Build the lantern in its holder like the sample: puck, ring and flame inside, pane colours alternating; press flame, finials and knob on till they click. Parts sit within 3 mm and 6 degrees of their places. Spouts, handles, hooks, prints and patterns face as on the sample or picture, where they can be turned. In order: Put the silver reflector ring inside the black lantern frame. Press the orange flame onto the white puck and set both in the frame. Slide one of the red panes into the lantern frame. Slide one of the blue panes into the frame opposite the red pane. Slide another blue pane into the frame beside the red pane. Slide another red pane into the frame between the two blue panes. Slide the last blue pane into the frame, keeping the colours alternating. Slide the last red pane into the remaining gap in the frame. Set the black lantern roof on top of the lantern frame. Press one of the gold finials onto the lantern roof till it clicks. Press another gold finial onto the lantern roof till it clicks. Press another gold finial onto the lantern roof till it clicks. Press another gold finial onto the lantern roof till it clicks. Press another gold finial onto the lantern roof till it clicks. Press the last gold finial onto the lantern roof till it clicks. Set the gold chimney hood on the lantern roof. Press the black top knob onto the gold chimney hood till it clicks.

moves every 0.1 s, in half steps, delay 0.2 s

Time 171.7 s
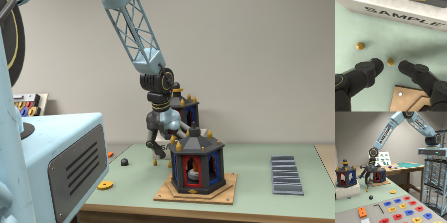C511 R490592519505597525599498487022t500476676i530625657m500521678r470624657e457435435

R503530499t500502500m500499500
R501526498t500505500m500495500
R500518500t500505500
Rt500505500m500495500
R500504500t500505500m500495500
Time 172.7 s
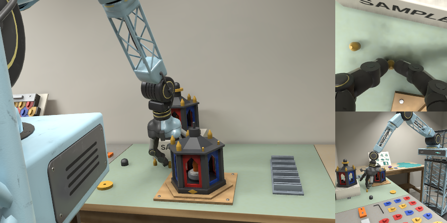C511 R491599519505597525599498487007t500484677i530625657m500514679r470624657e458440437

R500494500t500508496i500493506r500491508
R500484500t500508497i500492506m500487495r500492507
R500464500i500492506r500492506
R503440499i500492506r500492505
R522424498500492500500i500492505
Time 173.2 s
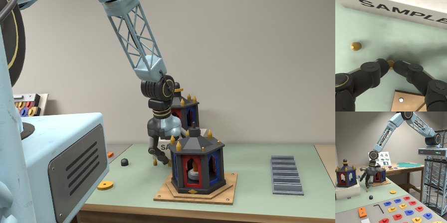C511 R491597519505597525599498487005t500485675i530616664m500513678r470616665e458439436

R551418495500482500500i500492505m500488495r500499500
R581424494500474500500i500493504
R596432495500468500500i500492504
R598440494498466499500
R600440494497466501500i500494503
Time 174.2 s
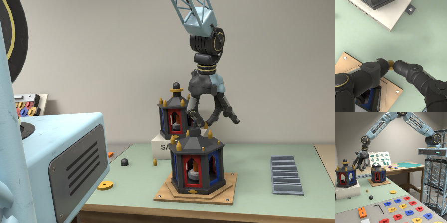C511 R526564515494597525595498531005t500484675i530594676m500513678r470602674e486424420

R526472424500462500500e538464450
R505482410499460502500
R490488400497460501500
R484492394497462501500
R481494391498462499500
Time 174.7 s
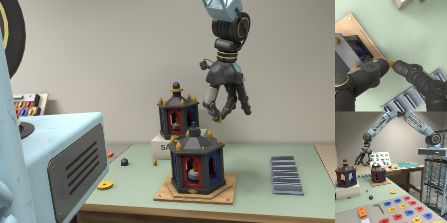C511 R533557498486597522579498562005t500484675i530594676m500513678r470602674e498417407

R480496397498464499500
R482498410497468501500
R487504438499476502500
R493516468
R497518490497496501500
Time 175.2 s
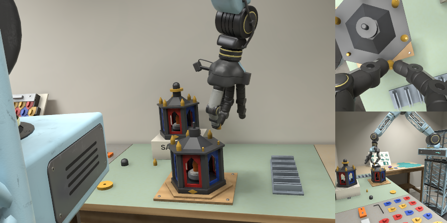C511 R529555472480597516556498583005t500484675i530594676m500513678r470602674e502406392

hold
hold
hold
hold
hold
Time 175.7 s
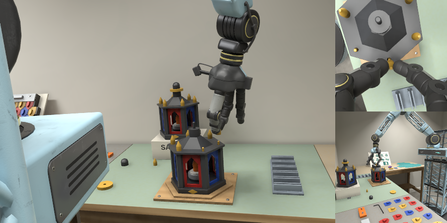C511 R528558470479597515553499585005t500484675i530594676m500513678r470602674e504406391

R498508499503500499500
R499516497505500498500
R497524497507500498500
R500524500
R498522499
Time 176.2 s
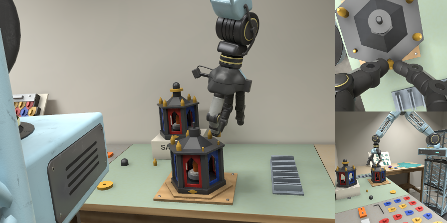C511 R528560470480597517553496585005t500484675i530594676m500513678r470602674e505406391

R497516501
R498510499
hold
R500500500
hold
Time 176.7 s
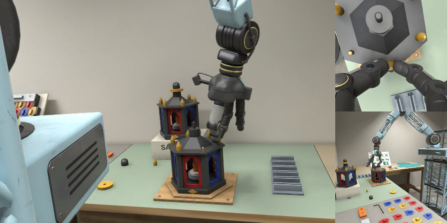C511 R528564470480596518553495585005t500484675i530594676m500513678r470602674e507408391

hold
R500506500t500514494i500504499m500479490r500508495
R500512500t500521490m500468482
R499520502t500522489i500501500m500467481r500506496
R497524501i500498501m500467481
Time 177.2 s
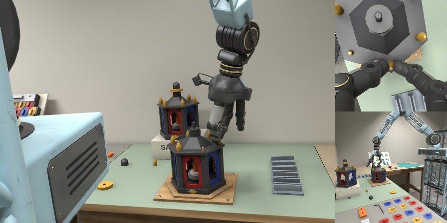C511 R528565470480596518553495585004t500485675i530597675m500512678r470605672e507409391

R497530503r500501499
R497532503500500500500i500498501m500467482
R497532503
hold
R499522502
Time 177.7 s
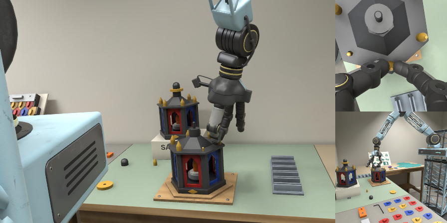C511 R528566470481596519553494584003t500486674i530596676m500512676r470604673e508410392

R499514502
R500506500
R500500500
R500500500
R500500500
hold
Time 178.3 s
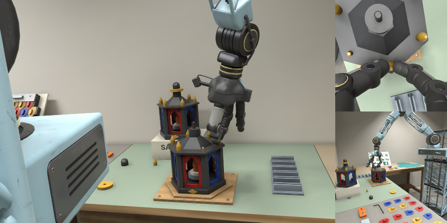C511 R528565470480596519553495584003t500485674i530595676m500512677r470604673e508409392

hold
R500500500t500517493i500498501m500474487r500503498
Rt500512496m500482492
R500498500t500509497m500486495
R500494500t500507498m500489496
R500492500t500506498m500492497r500504497
R500492500t500505498i500501499m500493497
R500492500t500504499i500504498m500495498r500506496
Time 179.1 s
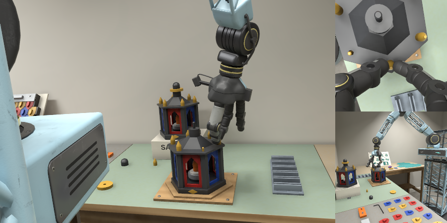C511 R528565470480596518553495584005t500485676i530594677m500513678r470604673e507409391

Rt500503499i500507496m500496498r500509494
Ri500509495m500497499r500510493
Ri500510495r500510493
Rt500502499i500509495r500509493
R500494500t500501500i500501499m500499500r500504498
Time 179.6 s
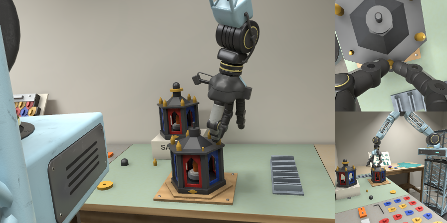C511 R528564470480596518553495584003t500485675i530601673m500512677r470607671e507408391

R500484500t500500501i500494503m500499500r500497502
R500470500t500499500m500501500
R499456497i500498502r500498501
R489446502499496497500t500495500i500511494m500506500r500508494
R472438511498488495500t500492500i500515490m500509500r500512491
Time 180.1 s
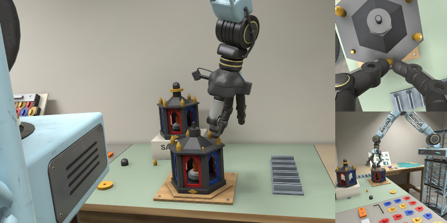C511 R528560470481596519553494584004t500485676i530601673m500512678r470607671e506406390

R451444524495478492500t500492500i500516489r500513490
R437458532492470488500i500513491r500510492
R428472533490466486500i500509493
R426476534493466485500r500504497
R424476534494466483500i500502498
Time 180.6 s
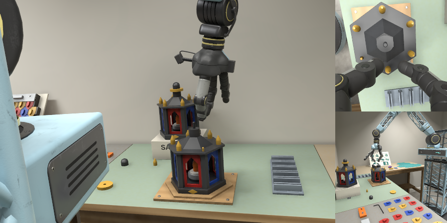C511 R518547474484598512538495592021t500477676i530622659m500521678r470622659e495399390

R426474534495466483500i500504496
R427478537495466483500r500502498
R430484538497466484500r500502498
R434496542498466482500
R440510546500464483500
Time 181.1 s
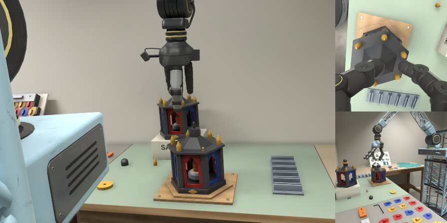C511 R499541483496600505509496600022t500476676i530622660m500521678r470623659e479396396

R448528553500464483500r500503497
R459544559502466484500
R465558566502466482500
R469568572504466482500
R472576575506466483500
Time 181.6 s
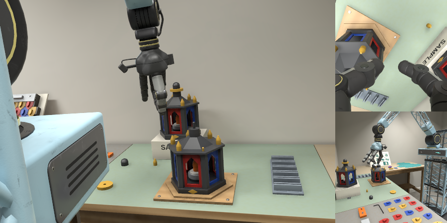C511 R487547496509599505477497597022t500476676i530622660m500521678r470622659e468400405

R477580575508466484500
R477580575508464484500
R475578574510464484500
R476582570510466484500
R480588565511470487500
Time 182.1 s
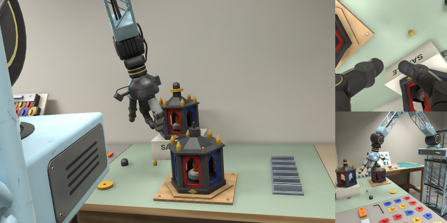C511 R480566515520597514448499586022t500476676i530622660m500521678r470622659e459416422

R484588549510476491500
R492584527
R499568508
R502548501503498499500
R502526501
